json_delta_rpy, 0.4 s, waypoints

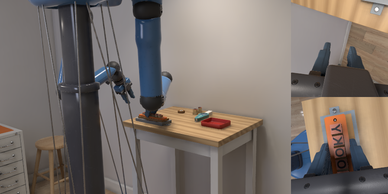R 369 54 45, 0 49 -87, 100 0 0, 41. L 389 227 105, 53 2 -85, -85 2 -53, 37. Base. Camera -938 -1135 475, 72 67 -19, 68 -74 -4

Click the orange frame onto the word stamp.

{"right": {"position": {"x": 0.0, "y": 0.1, "z": 2.4}, "rotation": {"roll": -0.3, "pitch": 0.0, "yaw": 0.0}, "grip": 0.33}, "left": {"position": {"x": -0.5, "y": -0.1, "z": 0.3}}, "base": {"forward": -0.1, "left": -0.1, "turn_left": 0.0}}
